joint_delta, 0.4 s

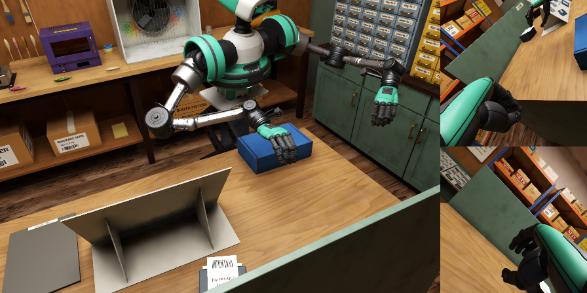R joints 31 60 -40 132 -11 -69 67, 541 -233 956, 61 -19 -77, 78 -3 63, 37, tips 15 21 124, 21 73 125, 5 72 125, -12 73 121, -27 75 109. L joints 58 51 -41 85 102 -65 -49, 583 198 940, 13 -26 -96, -40 87 -29, 0, tips 14 -42 124, 21 -51 125, 4 -50 124, -13 -51 122, -28 -53 109. Torso joints 230. Base. Camera 1067 -841 1584, -67 46 -58, 59 80 -6

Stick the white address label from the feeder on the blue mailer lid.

R535398457424351343470499t500500500i500500501m500500500r500501500l500501500 L500500500499500500499501t500498499i500503499m500500500r500500500l500500500
